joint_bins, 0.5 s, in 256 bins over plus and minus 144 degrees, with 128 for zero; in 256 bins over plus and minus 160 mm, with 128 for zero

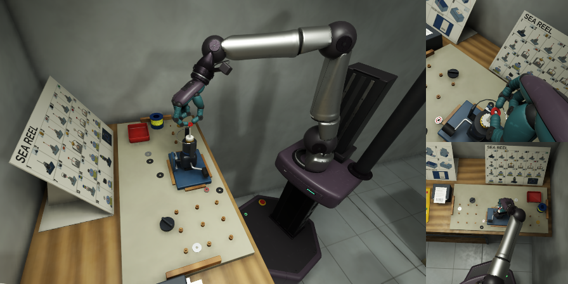R joints 60 14 23 86 28 59 -36, 493 -231 1075, 1 26 -97, 99 -13 -3, 4, tips 18 33 106, 19 59 108, 6 45 64, -10 42 57, -22 41 52. Torso joints 576. Base. Camera 809 232 1484, -52 -57 -64, -79 61 9

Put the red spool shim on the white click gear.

128 129 128 133 129 123 125 1 128 128 128 128 128 128 128 128 128 128 128 128 128 128 128 128 128 128 128
